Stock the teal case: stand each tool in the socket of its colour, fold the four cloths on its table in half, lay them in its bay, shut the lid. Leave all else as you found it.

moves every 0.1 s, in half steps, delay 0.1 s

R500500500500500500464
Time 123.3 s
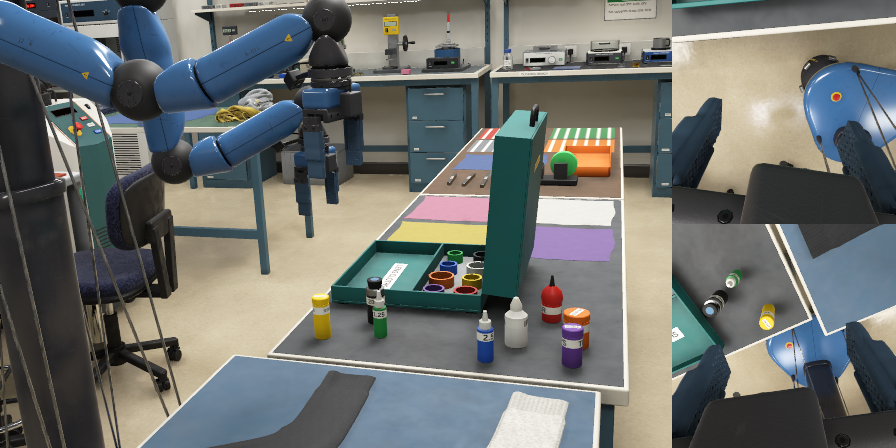C516 R494566551500600500443500418094e418530559 L481611663501600500444500417094e405578657

R495506494
R486518485501500498500
R476534476500500497500
R468544465500500497500
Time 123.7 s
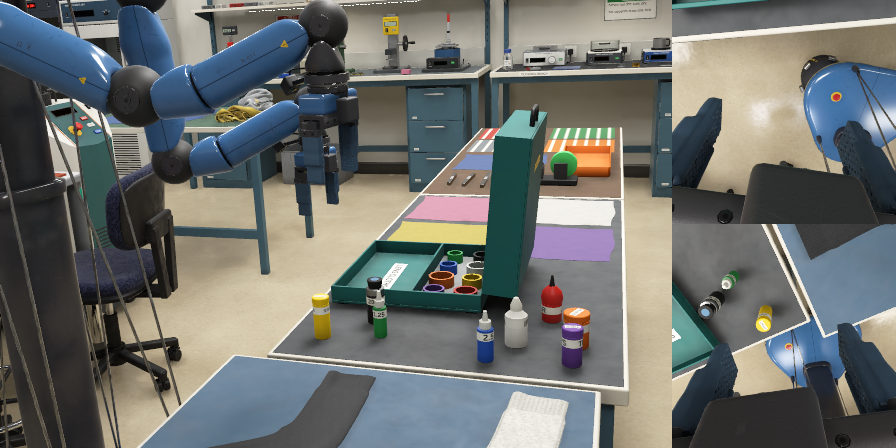C516 R491570548501600500443501418068e414535558 L481611663501600500444500417094e405578657

R461554455501498496500
R455564449500498493500
R449568447499500494500
R444566448499500494500
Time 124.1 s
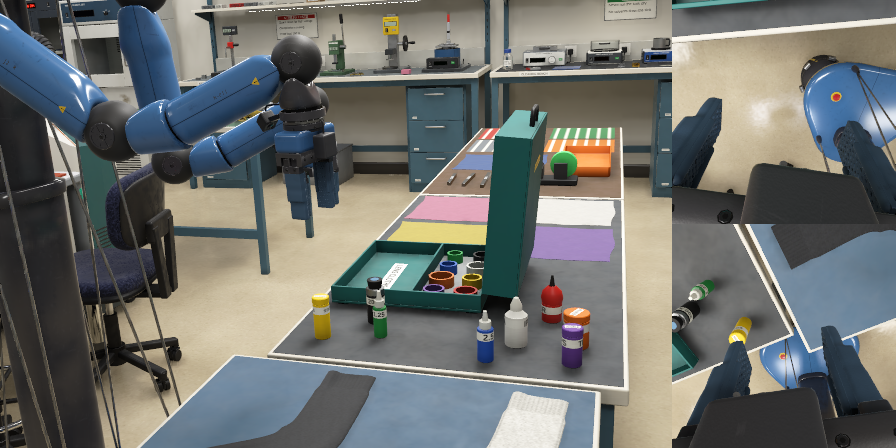C516 R481584537505600500444503417058e403549553 L481611663501600500444500417094e405578657

R438564452499498494500
R433562456499498494500
R428558459499500494500
R424556462497500493500
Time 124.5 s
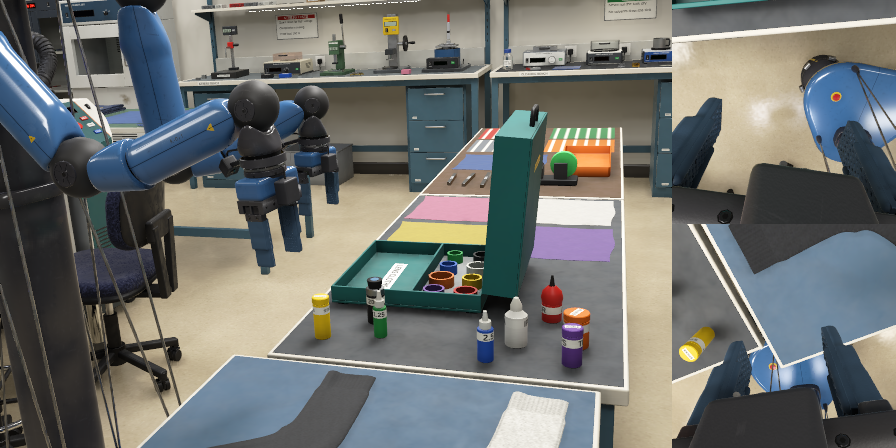C516 R467598527510599500445505417058e388562551 L481611663501600500444500417094e405578657

R419552465497500493500
R417548469497500493500
R412544475496500495500
R409538480496500495500
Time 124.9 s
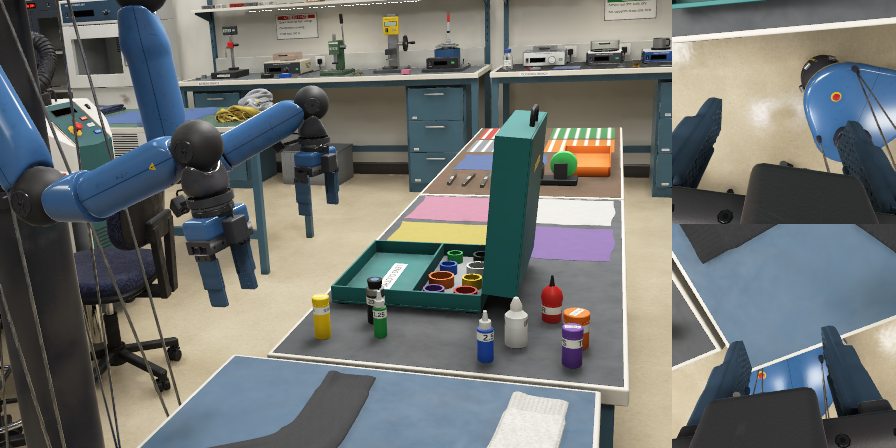C516 R448609521515599497445506416058e369572554 L481611663501600500444500417094e405578657

R405532485496498495500
R405528489495498494500
R403524495495500494500
R400516500495500494500
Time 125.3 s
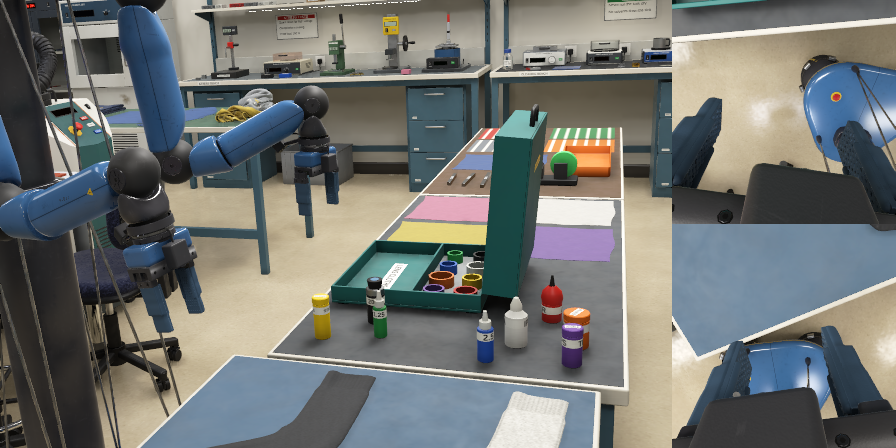C516 R427615518520598494446506416058e348578561 L481611663501600500444500417094e405578657

R401508506495500494500
R400502513493500495500
R401496519493500495500
R403488523493500495500
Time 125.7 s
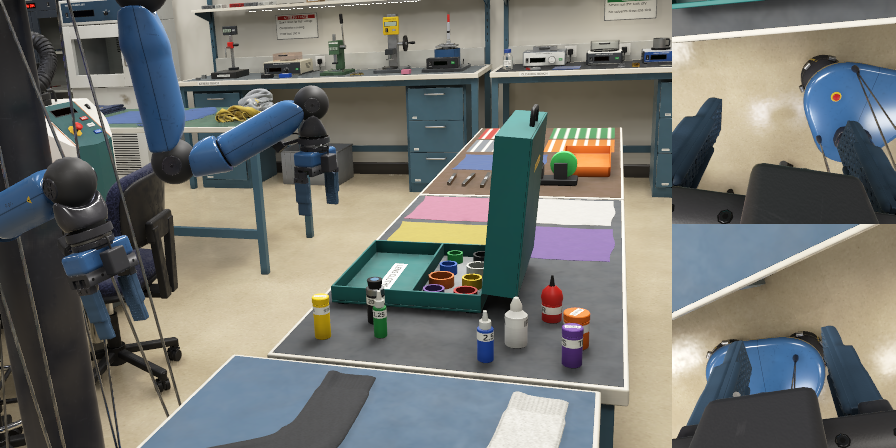C516 R405616521525596490447505415058e329578574 L481611663501600500444500417094e405578657

R408480526493502495500
R412472528492502497500
R422470528492500497500
R436474526494500498500
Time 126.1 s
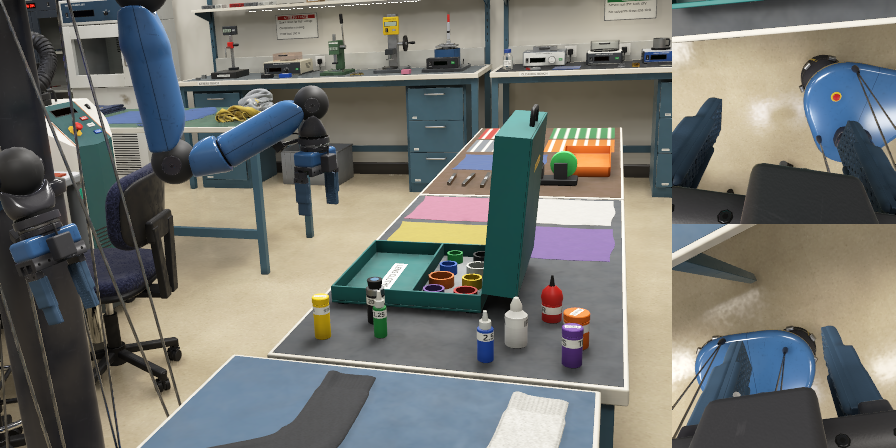C516 R385610527528595484447502415058e313572591 L481611663501600500444500417094e405578657

R451480522496500499500
R465486515497500498500
R480492508
hold
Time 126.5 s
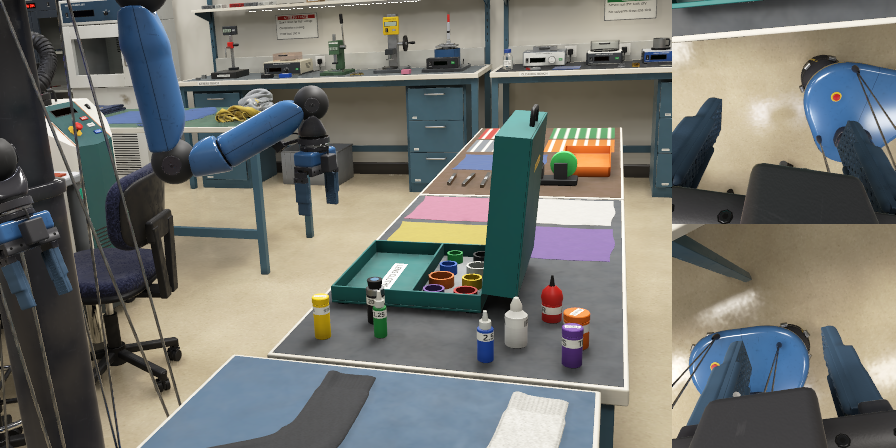C516 R377606531529594482446501416058e309567601 L481611663501600500444500417094e405578657

hold
R501500498
hold
hold
B501506501
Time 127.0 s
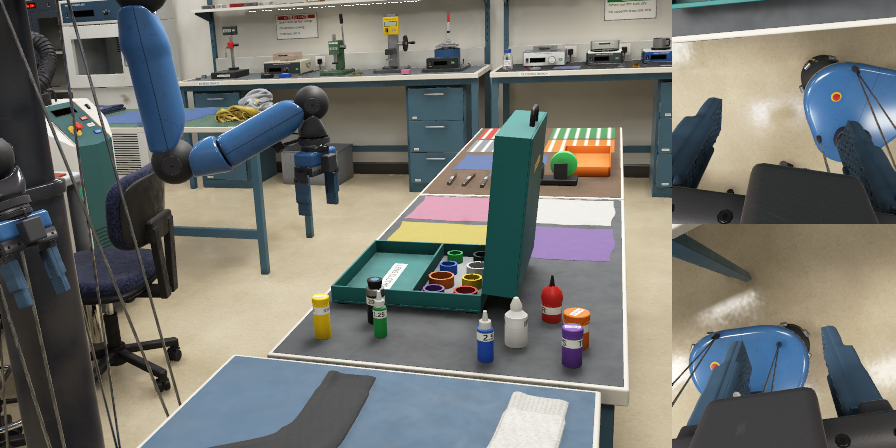C516 R377606531529594482447501416058e309567601 L481611663501600500444500417094e405578657

B504515503
B506525504
B508533506
B510542507
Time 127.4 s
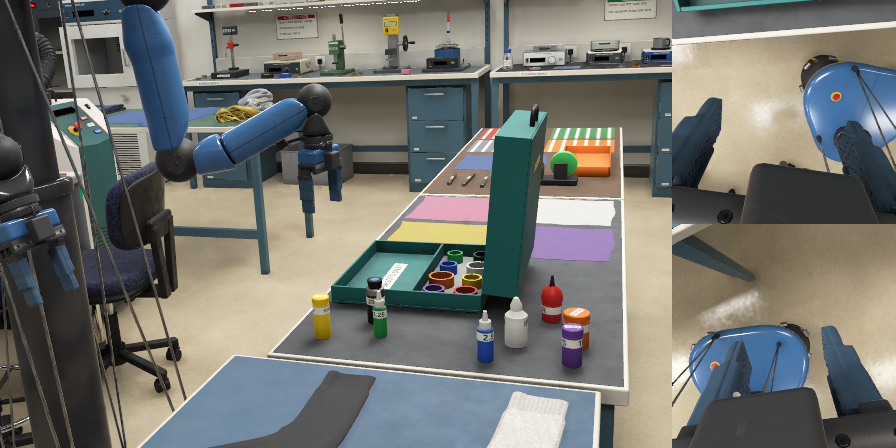C516 R383607536530594483447501415058e316567607 L485611669501600500445501417094e412578664

B512549509
B513554509
B513557510
B514559510
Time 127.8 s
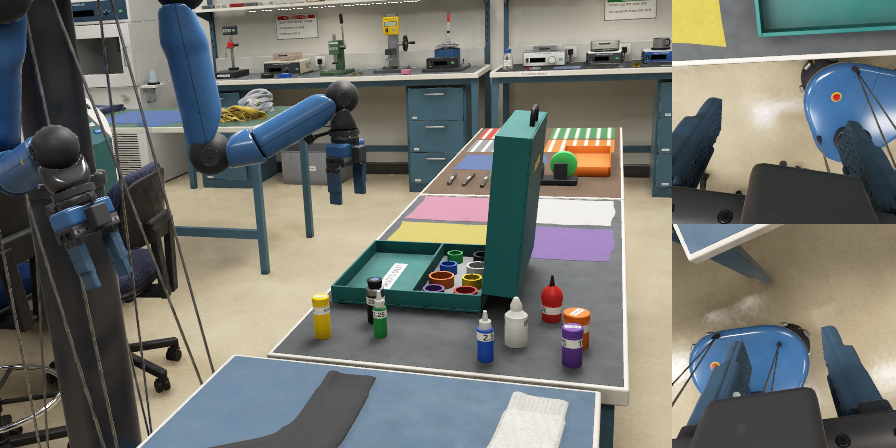C516 R403606553530594483450501414058e335567622 L502611689501600500447500415094e429578682

B514561511
B514560511
B513558511
B513554510
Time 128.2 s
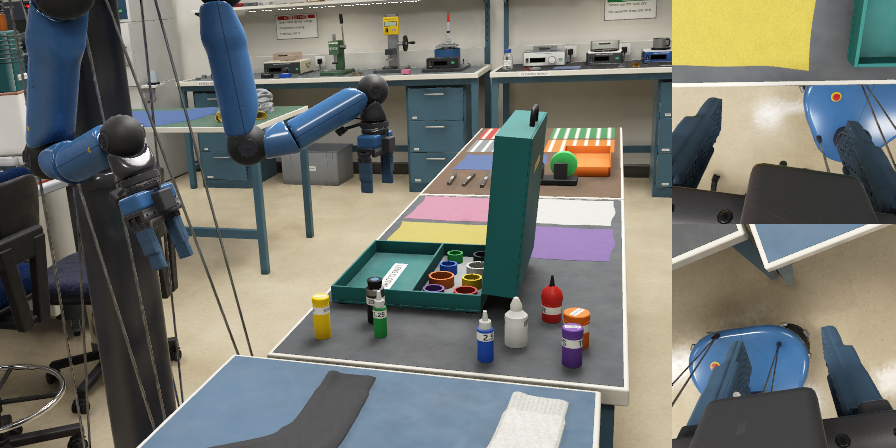C516 R426606573530594484453500412058e355567640 L520612713501600500450500414094e447578703

B512549508
R497500498500500500500 B510542507
B508535506
B506526505
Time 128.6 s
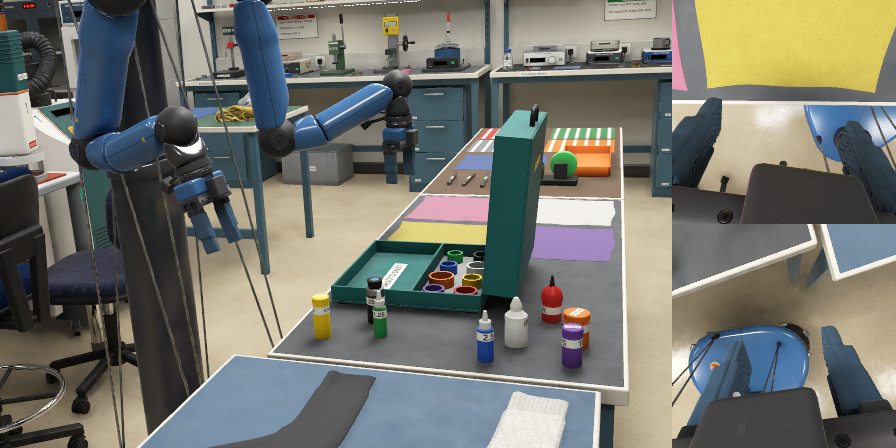C516 R443606590530594484455500411058e369567654 L533612732500600499452500412094e459578719

L495496497 B504517503
B502508502
hold
hold
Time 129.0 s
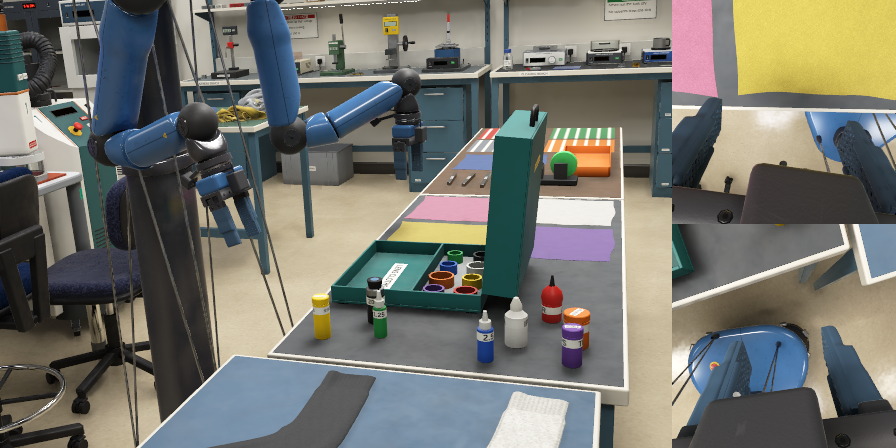C516 R448606596531594485456500410058e372567657 L537612738500600499453500412094e462578723

hold
hold
hold
B500500500
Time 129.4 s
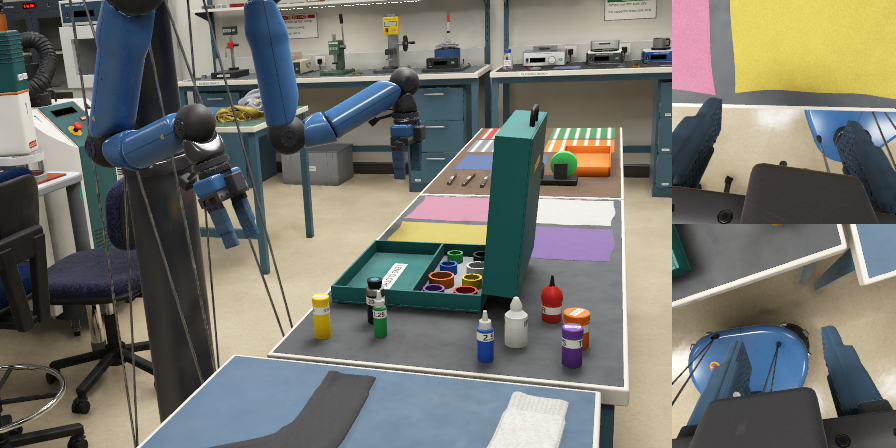C516 R447606594531594485456500410058e372567657 L536611737501600500453500412094e462578723

B503500500
B509500500
B518500500
B525500499
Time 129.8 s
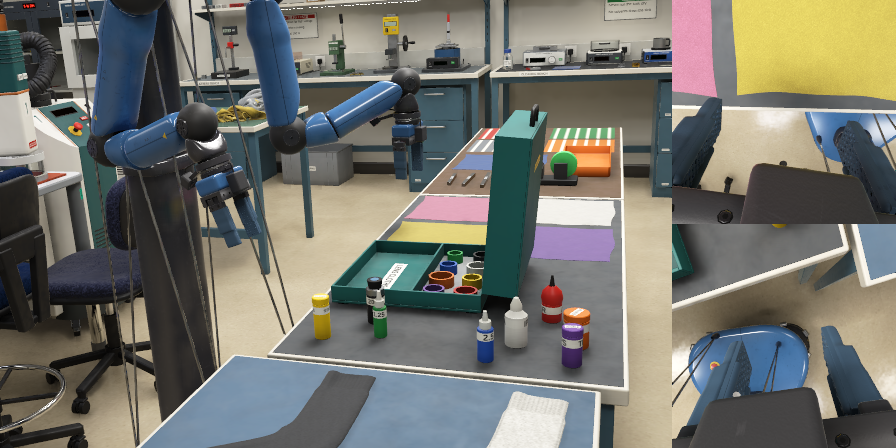C516 R449606594531594485456500410058e375567655 L538611736501600500453500412094e465578721

B531500499
B535500500
B538500500
B539500500
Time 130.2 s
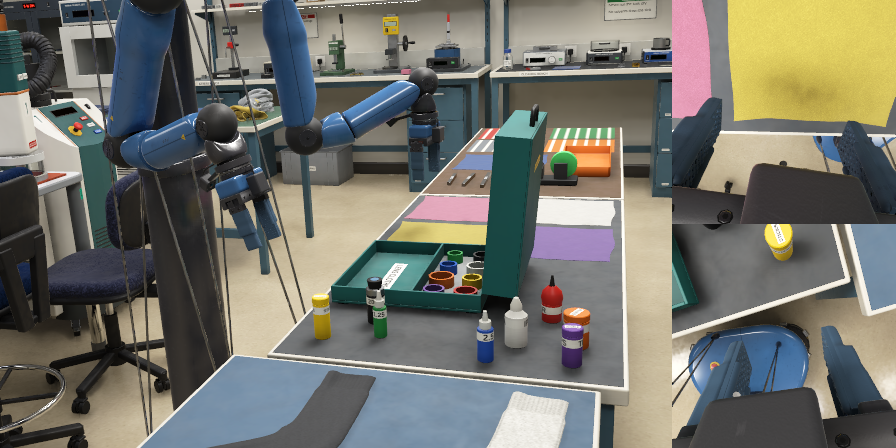C516 R462606587531594485455500410058e389567648 L552611729501600500453500412094e479578714

B538500499
B535500499
B531500500
B525500500
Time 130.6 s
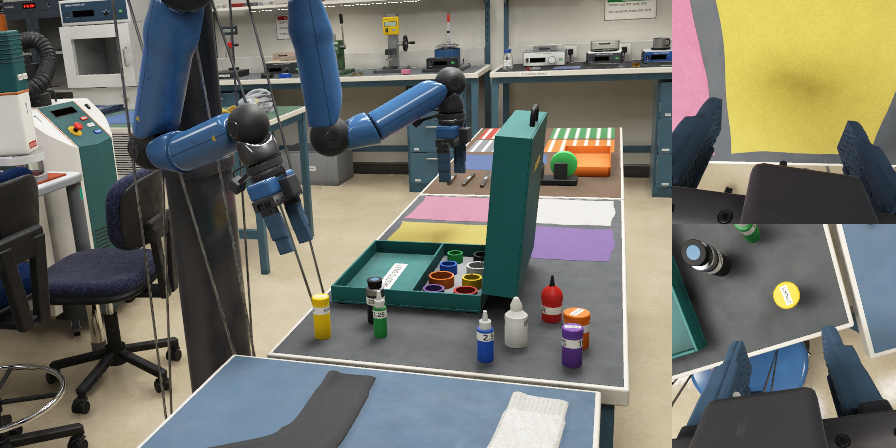C516 R477607579531594485455500411058e402567640 L566611720501600500452500412094e493578706

B519500500
B512500500
hold
hold
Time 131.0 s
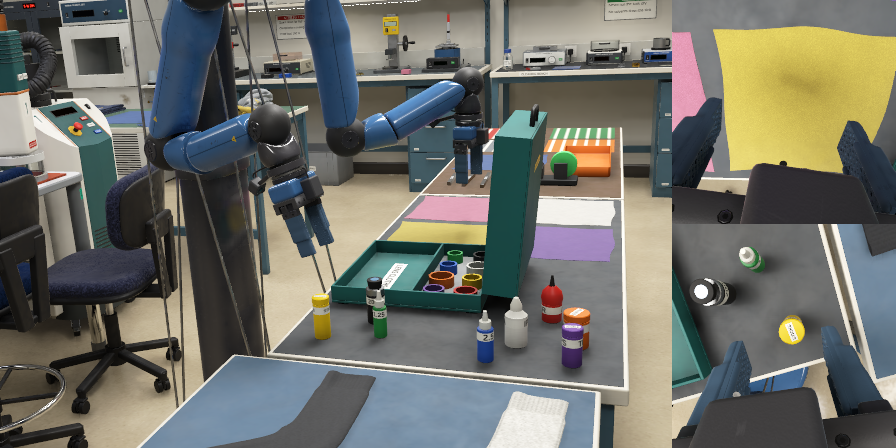C516 R484607575530594485455500411058e408567637 L573612717500600500453500412094e498578703

hold
hold
hold
hold
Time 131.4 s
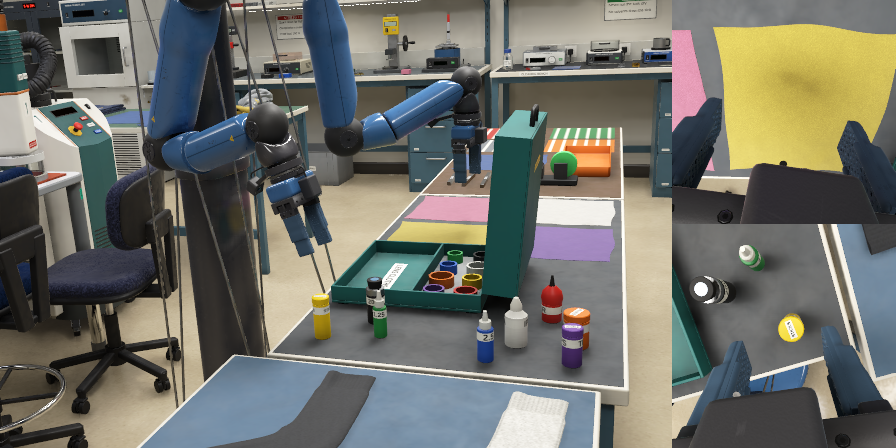C516 R482606576531594485455500411058e407567638 L572611718501600500453500412094e498578703

R503502500 L503502500
R500512500e500512500 L500512500e500512500
R497528500e500530500 L497526500e500528500
R497540500e500540500 L497540500e498540499
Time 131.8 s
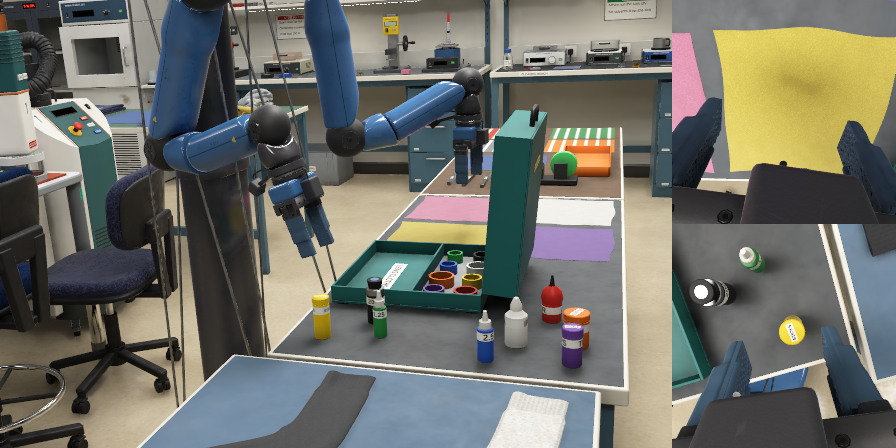C516 R483609575531594485455500411058e407570638 L572614717501600500453500412094e498581703

R500546500e499540502 L500548500e498542499
R501548498e499540502 L500548500e498540499
R500540500e500540500 L500540500e500540500
R500524500e501540498 L500524500e504538501
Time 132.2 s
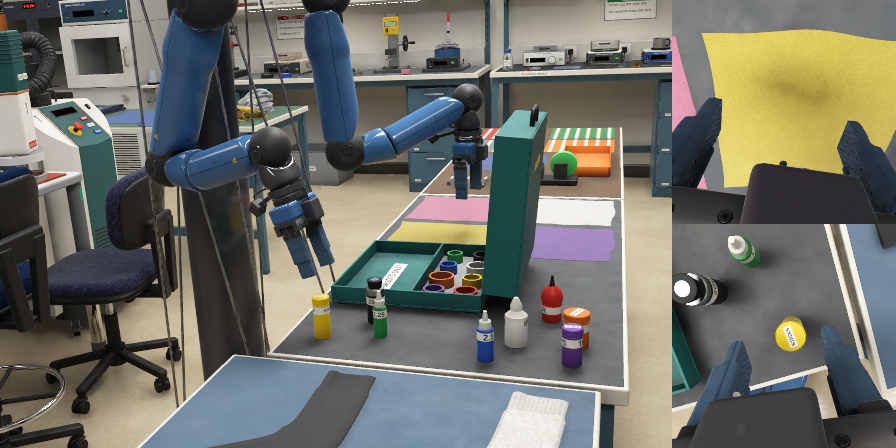C516 R483619575531594485455500411058e407579638 L572624717501600500453500412094e497590703

hold
L500500500
hold
hold
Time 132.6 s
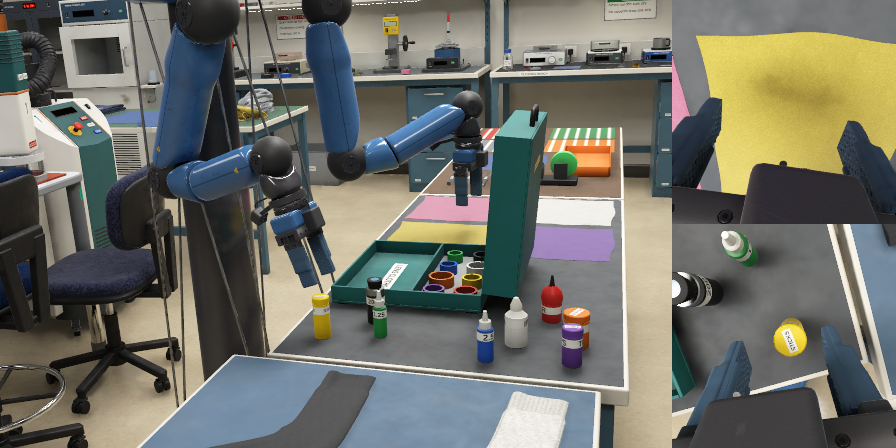C516 R483621575531594485455500411058e408582638 L572626717501600500453500412094e498593703

hold
R500512500
R501526498
R505536496
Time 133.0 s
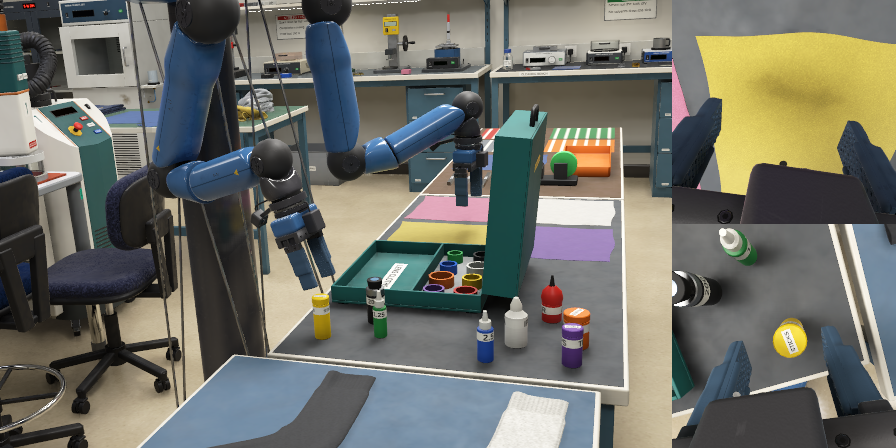C516 R483624575531594485455500411058e407582638 L572626717501600500453500412094e498593703

R505542496
R503544495
R503546495
R503542495
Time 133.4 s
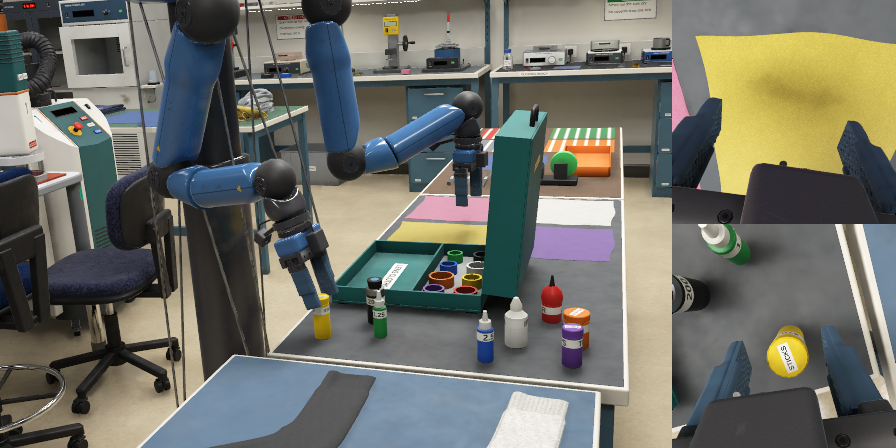C516 R484633574531594485455500411058e408582638 L572626717501600500453500412094e498593703

R502534497
R501524498
R501516498
R501508498
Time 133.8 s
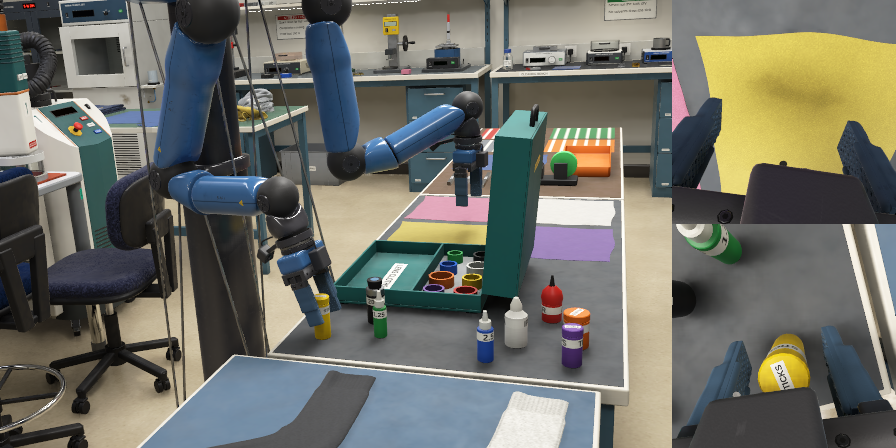C516 R484639573531594485455500411058e408582637 L572626717501600500453500412094e498593703

R500502500
hold
hold
hold
R500500500
R500500500500500500494
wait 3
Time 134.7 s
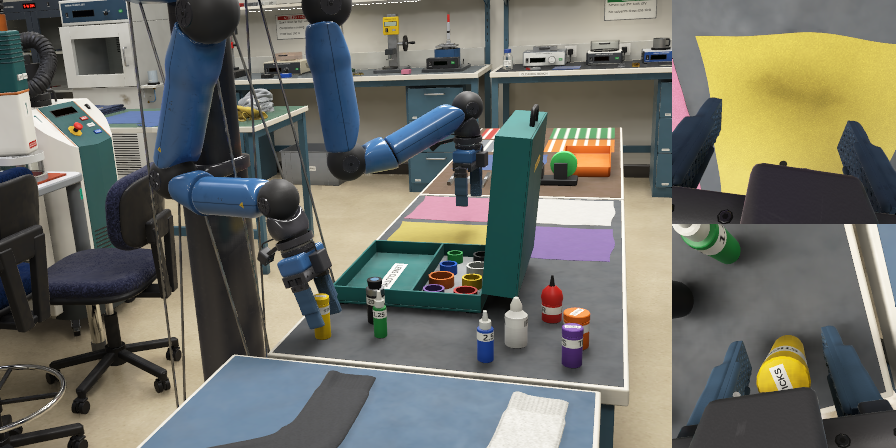C516 R485640573531594485455500411052e408582637 L572626717501600500453500412094e498593703

R500500500500500500494
hold
R500500500500500500494
hold
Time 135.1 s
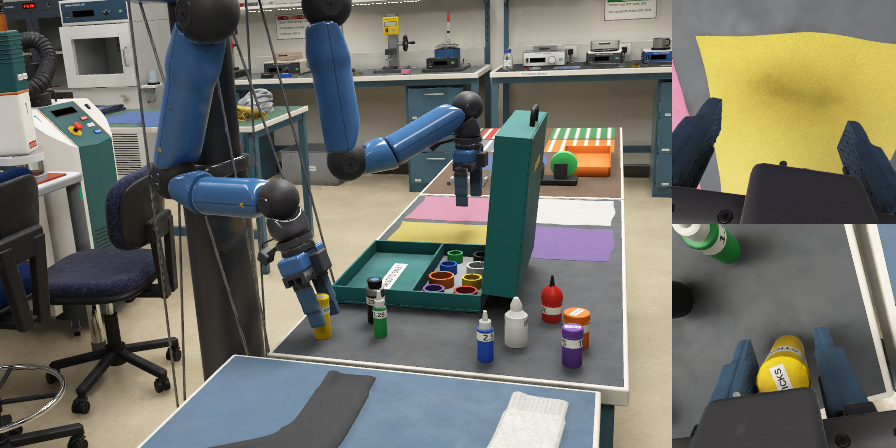C516 R485640573531594485455500411040e408582637 L572626717501600500453500412094e498593703

R500500500500500500494
hold
R500500500500500500494
hold
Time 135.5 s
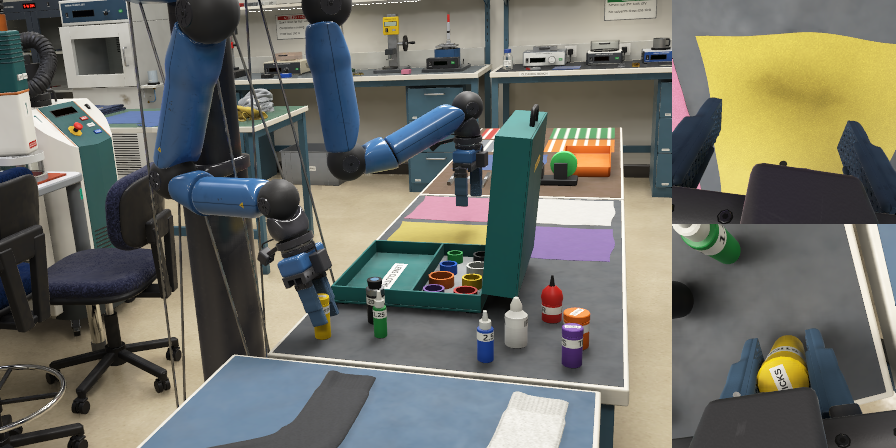C516 R485640573531594485455500411034e408582637 L572626717501600500453500412094e498593703

hold
R500498500500500500504
hold
R500500500
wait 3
R500488500
R500474500
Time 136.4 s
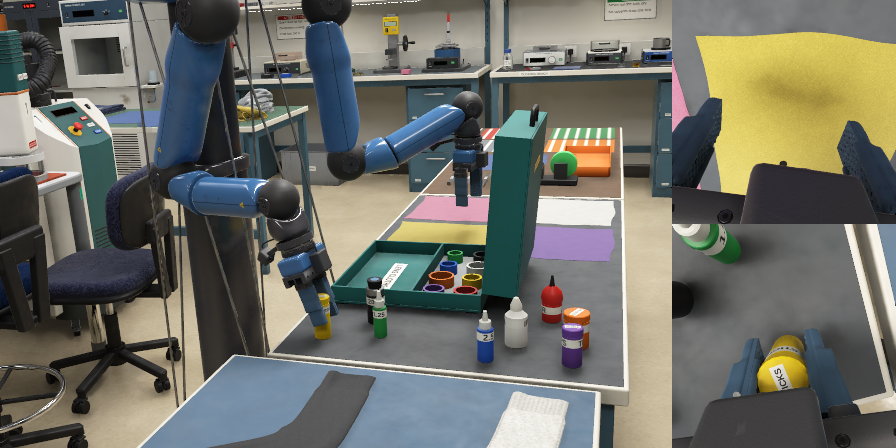C516 R485639573531594485455500411033e408582637 L572626717501600500453500412094e498593703

R503460502
R509454509
R517460531500498500500
R527470556500494500500
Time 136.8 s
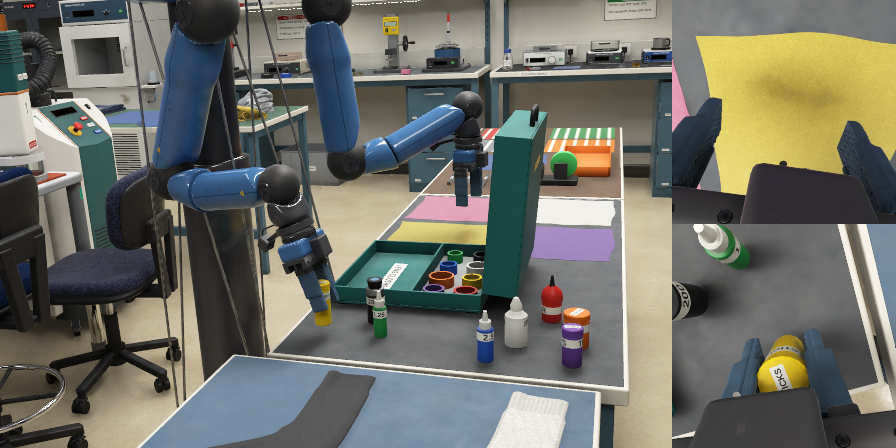C516 R486631575531594485455500411033e405582634 L572626717501600500453500412094e498593703

R533478572500492500500
R537484580500492500500
R541488585502490501500
R545488585503490500500
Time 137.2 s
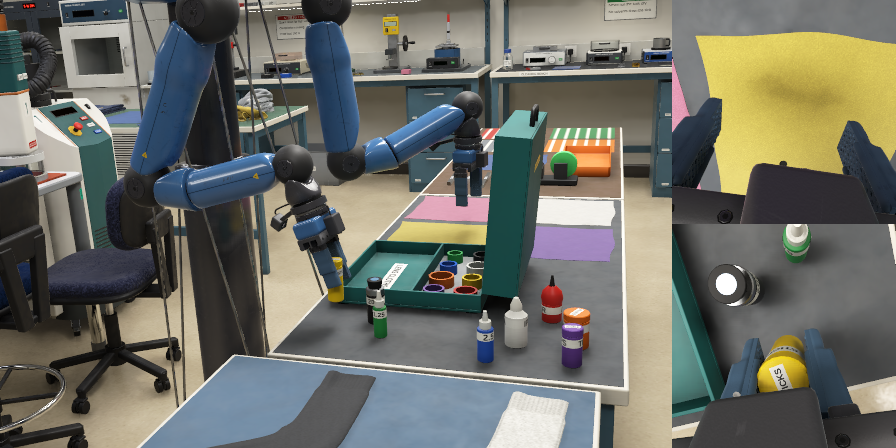C516 R493626591531594486460499408033e399583614 L572626717501600500453500412094e498593703

R553488581501492498500
R563490574500492500500
R575492560
R584494547502496501500
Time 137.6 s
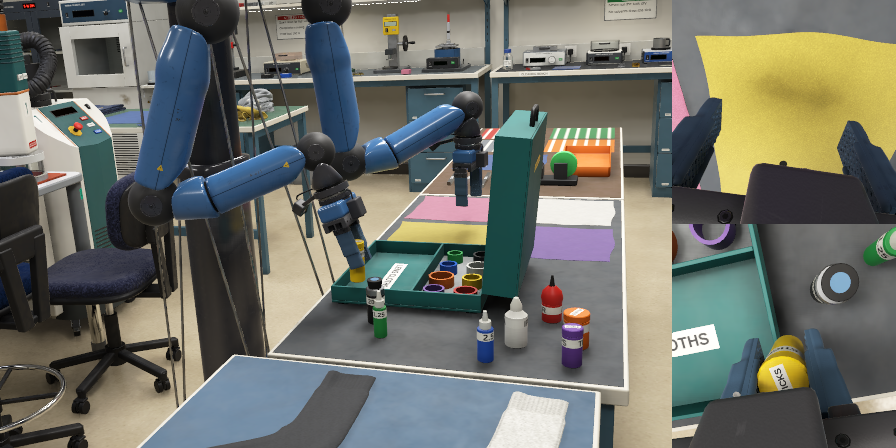C516 R506624608532594488466499406033e414589603 L572626717501600500453500412094e498593703

R590496532
R593498521
R595500515
R595500511
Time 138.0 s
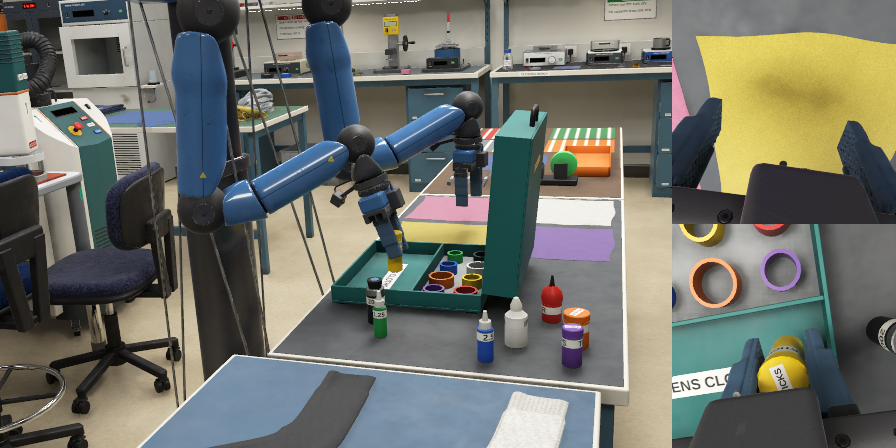C516 R526624614531594489467500406033e436593607 L572626717501600500453500412094e498593703

R595498511
R594498512
R587498512
R576500510
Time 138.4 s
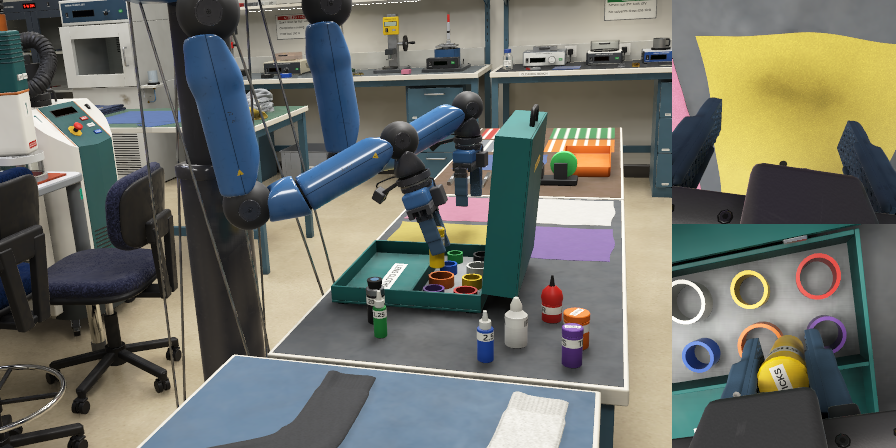C516 R547624617531594489467500406033e456592610 L572626717501600500453500412094e498593703

R559510507
R541522504
R523524502
R510520500
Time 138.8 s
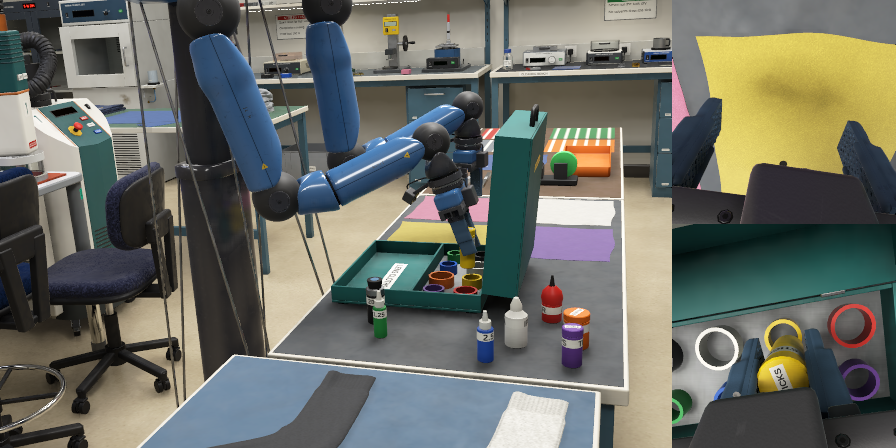C516 R559627618531594489467500406033e464590612 L572626717501600500453500412094e498593703

R504512501
hold
hold
hold
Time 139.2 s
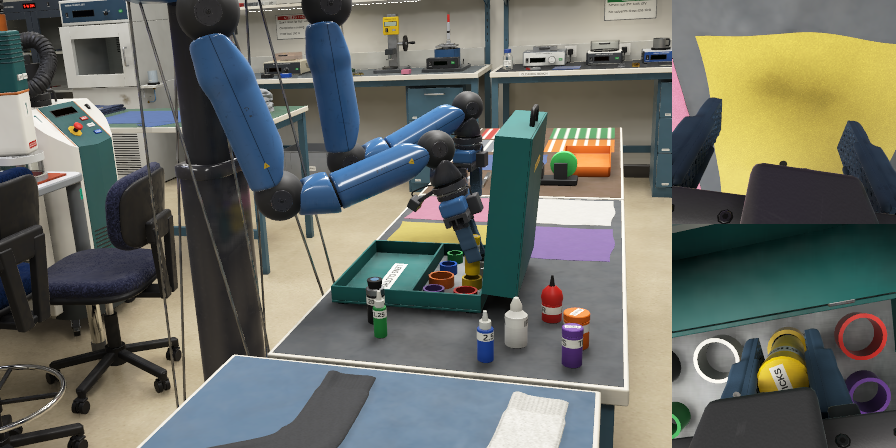C516 R560629618532594489467500406033e464590612 L572626717501600500453500412094e498593703

hold
hold
R497498500
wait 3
R500502500
R500506503500498497500
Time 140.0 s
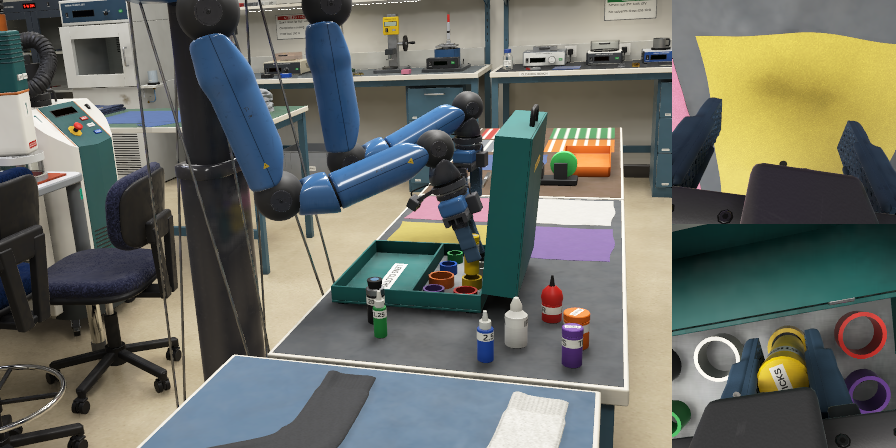C516 R560629618532594489467500406033e464590612 L572626717501600500453500412094e498593703

R500506503
R500506500
R498510499
R498512499
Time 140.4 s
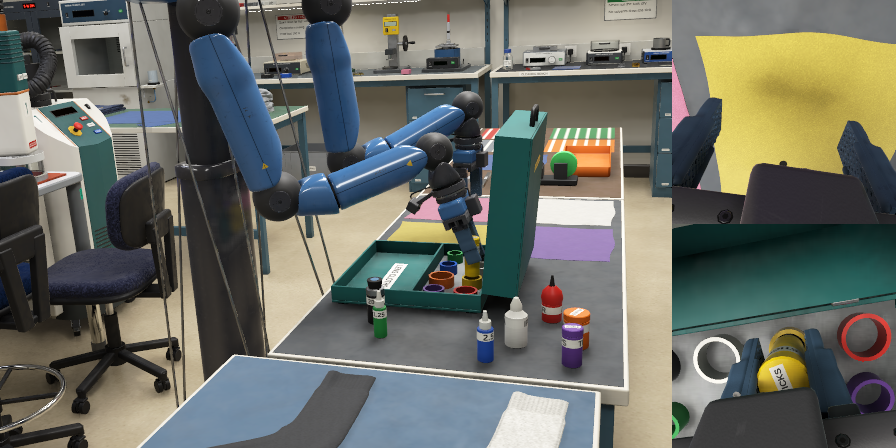C516 R560631618533594489468500405033e463590612 L572626717501600500453500412094e498593703

R500512500
R500514500
R500514500
R500512500
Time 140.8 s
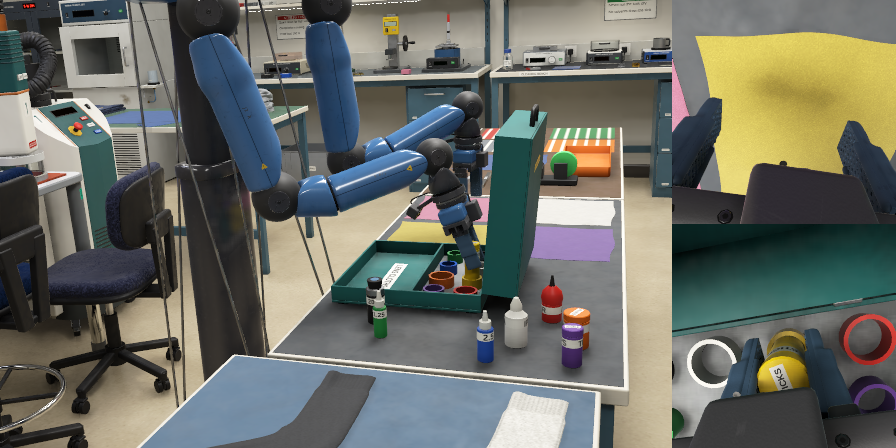C516 R560634618533594489468500405033e463590611 L572626717501600500453500412094e498593703

R500512500
R498512499
R498508499
hold
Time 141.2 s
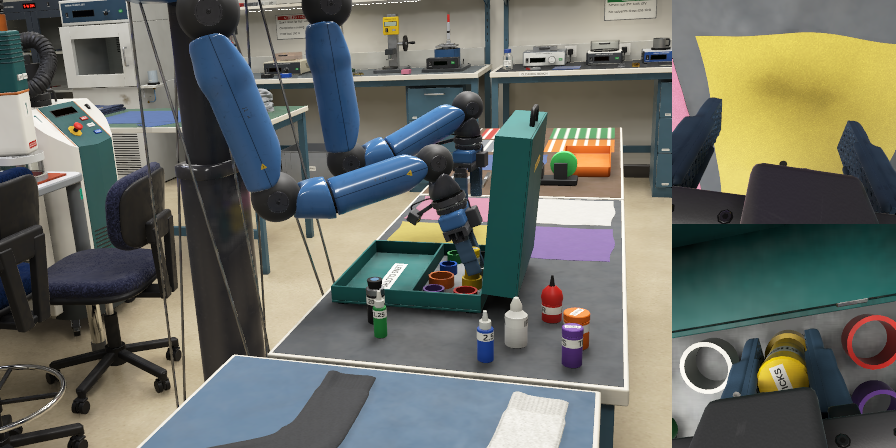C516 R560637618533594489468500405033e462590611 L572626717501600500453500412094e498593703

hold
R499500502500500500519
hold
hold
hold
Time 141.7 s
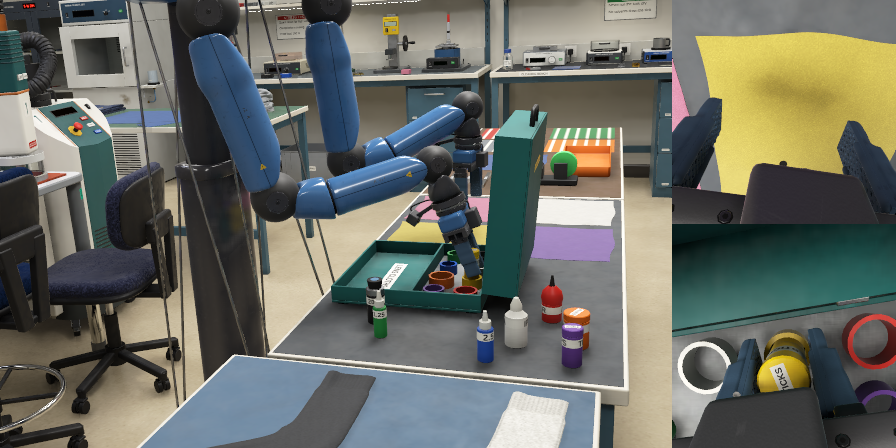C516 R560637618533594489468500405052e462590611 L572626717501600500453500412094e498593703

hold
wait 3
R494490501
R485482504
R475474507
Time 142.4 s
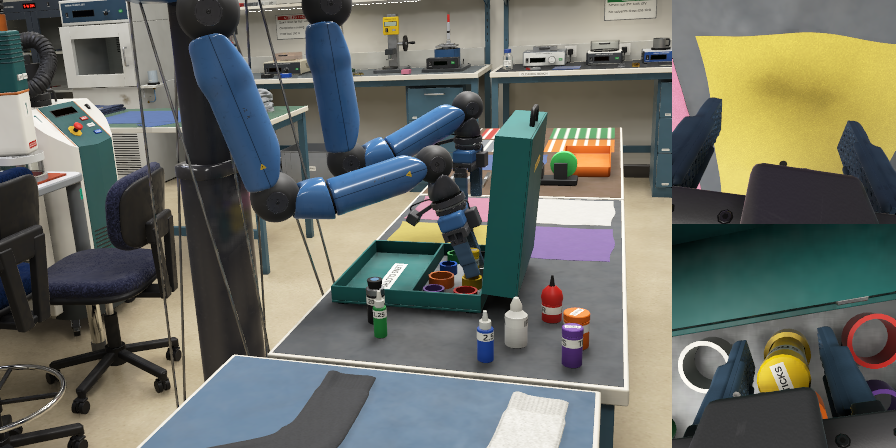C516 R559635618533594489468500405052e461590611 L572626717501600500453500412094e498593703

R465466507
R452462503500502500500
R441462493502506501500
R429470472500512503500
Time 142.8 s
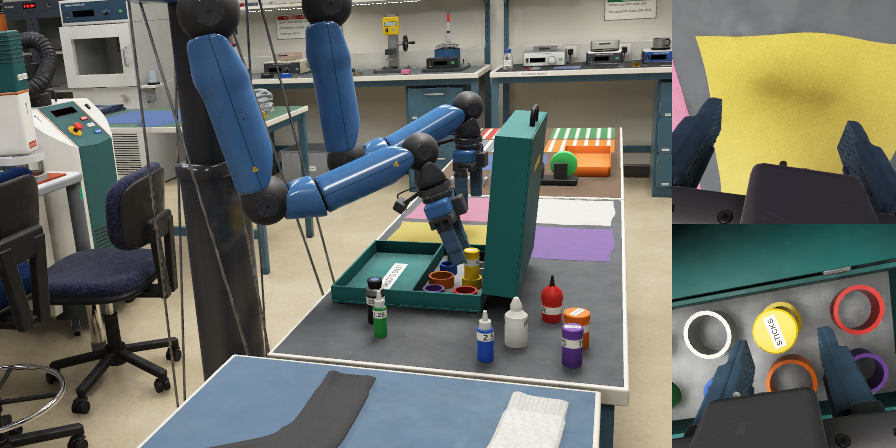C516 R550628619533594489467500406052e453592610 L572626717501600500453500412094e498593703

R423480453499516502500
R421484445500518500500
R420486444500518500500
R420486444499518502500
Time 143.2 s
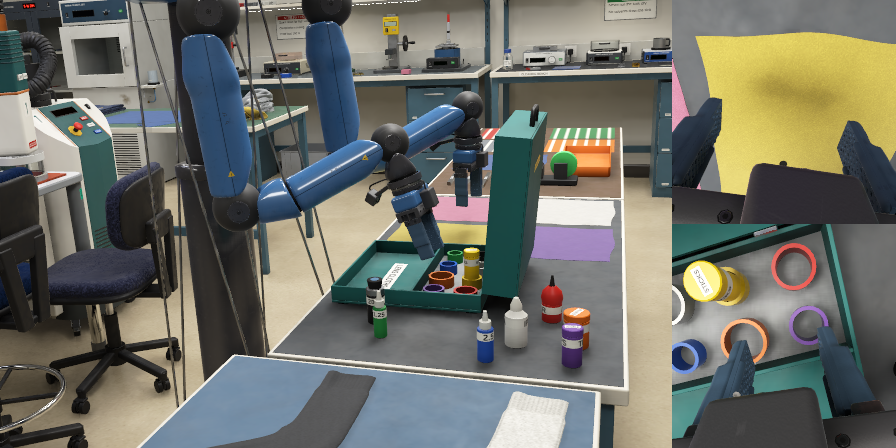C516 R533623610531594485456501410052e438593607 L572626717501600500453500412094e498593703

R420484444499520502500
R420484444499520502500
R423490443500518500500
R436512445500516500500
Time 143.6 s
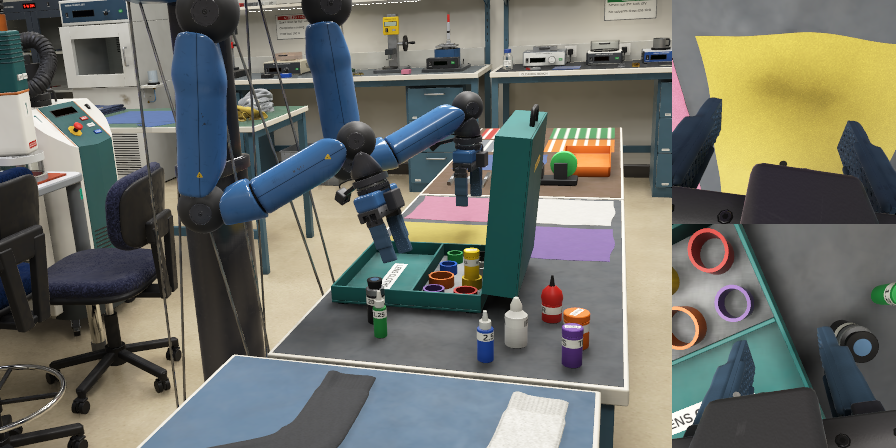C516 R515620597528594481444500417052e421591608 L572626717501600500453500412094e498593703

R453538452499512502500
R481558467499508502500
R505564482
R511558491
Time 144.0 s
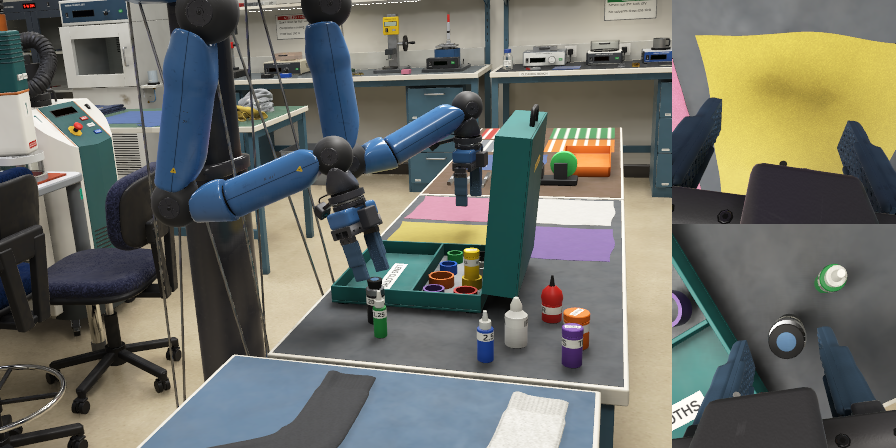C516 R508629589526594479437500422052e415589611 L572626717501600500453500412094e498593703

R510546492
R506532495
R502520497
R501510498
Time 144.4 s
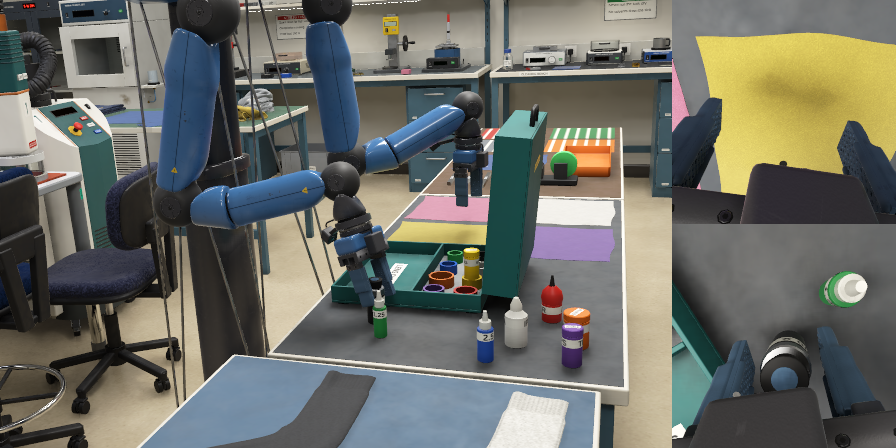C516 R510638587526594479437500422052e415590611 L572626717501600500453500412094e498593703

hold
hold
R500498500500500500494
hold
hold
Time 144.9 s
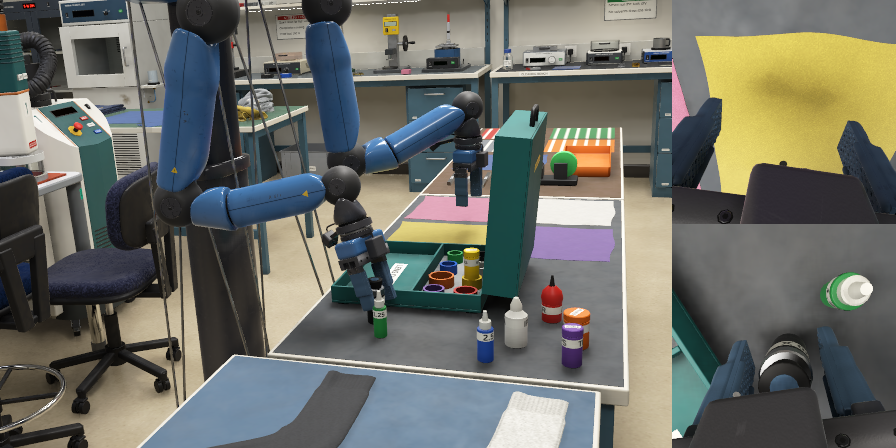C516 R510639587526594479437500422052e415590611 L572626717501600500453500412094e498593703

hold
R500500500500500500494
hold
R500500500500500500494
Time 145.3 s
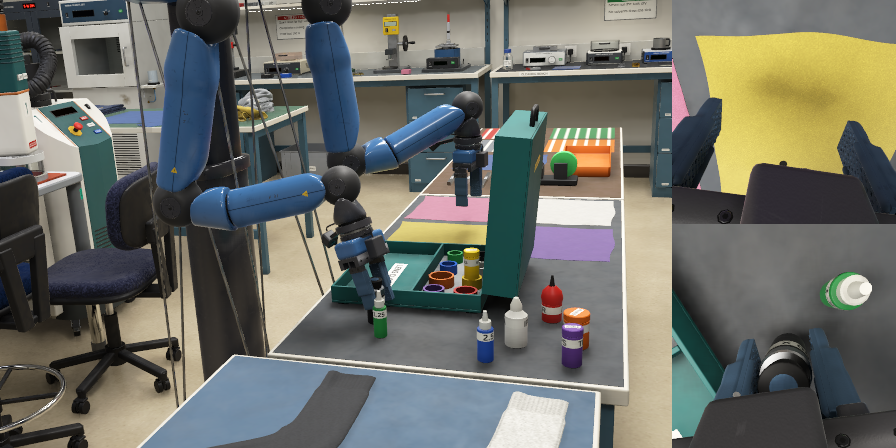C516 R510639587526594479437500422040e415590611 L572626717501600500453500412094e498593703

hold
R500500500500500500494
hold
hold
